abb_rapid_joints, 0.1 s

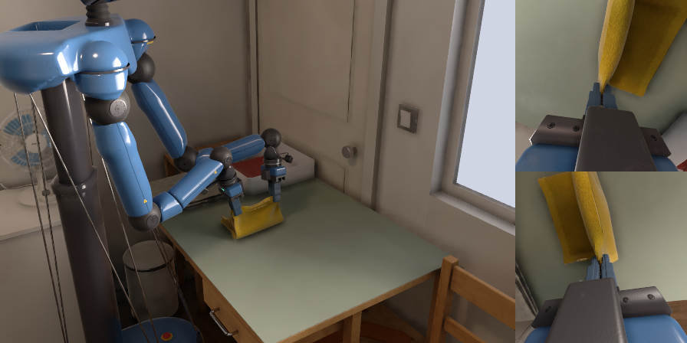R joints -42 4 110 -2 -101 12, 398 62 101, 19 14 -97, 49 -87 -3, 7. L joints -3 17 94 12 -107 -140, 540 149 102, 5 -20 -98, -54 82 -19, 8. Torso joints 717. Base. Camera 442 -1500 949, 2 91 -41, 100 -3 -2
T_ROB_R: MoveAbsJ [-42.0,4.4,109.8,-1.6,-100.5,12.4], vmax, fine, tool0;
T_ROB_R: g_MoveTo 7.0;
T_ROB_L: MoveAbsJ [-2.9,16.6,94.0,11.6,-106.9,-140.0], vmax, fine, tool0;
T_ROB_L: g_MoveTo 7.6;
Set_torso [716.7];
Set_base [0.0,0.0,0.0];

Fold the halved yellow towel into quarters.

T_ROB_R: MoveAbsJ [-45.5,4.4,108.4,-3.2,-98.5,15.4], vmax, fine, tool0;
T_ROB_R: g_MoveTo 4.5;
T_ROB_L: MoveAbsJ [0.5,14.2,95.6,14.6,-105.7,-142.4], vmax, fine, tool0;
T_ROB_L: g_MoveTo 4.1;
Set_base [-0.1,0.0,0.0];
